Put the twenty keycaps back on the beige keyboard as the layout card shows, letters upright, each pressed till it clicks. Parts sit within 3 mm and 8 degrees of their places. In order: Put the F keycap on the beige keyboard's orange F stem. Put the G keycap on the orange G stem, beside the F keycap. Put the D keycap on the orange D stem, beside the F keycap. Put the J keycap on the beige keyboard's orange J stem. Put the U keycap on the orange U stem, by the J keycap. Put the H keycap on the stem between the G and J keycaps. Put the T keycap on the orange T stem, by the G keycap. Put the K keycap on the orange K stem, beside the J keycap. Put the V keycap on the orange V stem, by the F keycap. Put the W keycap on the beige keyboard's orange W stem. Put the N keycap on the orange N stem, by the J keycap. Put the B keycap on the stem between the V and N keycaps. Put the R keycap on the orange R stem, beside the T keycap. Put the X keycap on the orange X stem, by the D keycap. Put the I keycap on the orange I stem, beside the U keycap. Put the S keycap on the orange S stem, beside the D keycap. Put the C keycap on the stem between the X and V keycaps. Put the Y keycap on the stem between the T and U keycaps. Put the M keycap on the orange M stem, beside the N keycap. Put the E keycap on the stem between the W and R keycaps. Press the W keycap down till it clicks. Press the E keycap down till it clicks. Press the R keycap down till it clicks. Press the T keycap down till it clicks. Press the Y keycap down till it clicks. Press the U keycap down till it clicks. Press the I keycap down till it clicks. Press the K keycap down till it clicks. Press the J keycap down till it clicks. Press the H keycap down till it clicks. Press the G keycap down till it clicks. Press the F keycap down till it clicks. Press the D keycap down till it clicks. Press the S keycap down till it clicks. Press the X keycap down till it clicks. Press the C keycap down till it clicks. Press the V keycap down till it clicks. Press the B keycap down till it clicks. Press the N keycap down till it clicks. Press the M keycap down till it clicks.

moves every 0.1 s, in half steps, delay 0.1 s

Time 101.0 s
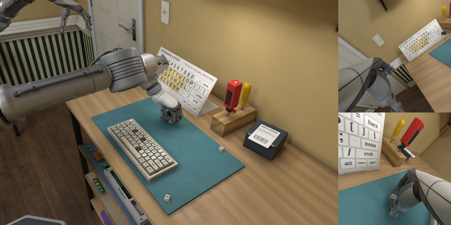C536 R505666463505600498591495458003t517536622i519565624m507547579r489544570e469577398 L397597536500600500420500440104t509510633i525388635m507387635r489387631e303593543

R478474469500514500500
R459474443500524500500
R441474419500536500500
R432480408498542501500
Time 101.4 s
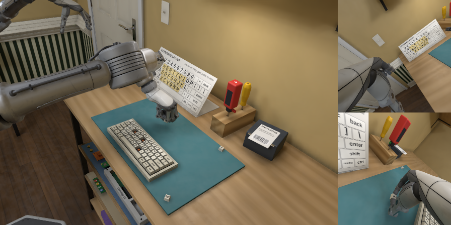C536 R499660455505600499584495447003t517536622i519565624m507547579r489544570e470571394 L397597536500600500420500440104t509510633i525388635m507387635r489387631e303593543

R431492407498542501500
R432498406498544501500
R435500411498542504500
R451504432498532504500
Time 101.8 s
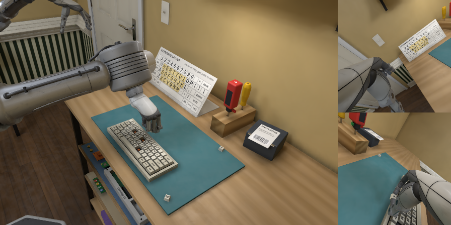C536 R485658435505600498564495423003t517536622i519565624m507547579r489544570e473567384 L397597536500600500420500440104t509510633i525388635m507387635r489387631e303593543

R468508454497520502500
R483506478497510502500
hold
hold
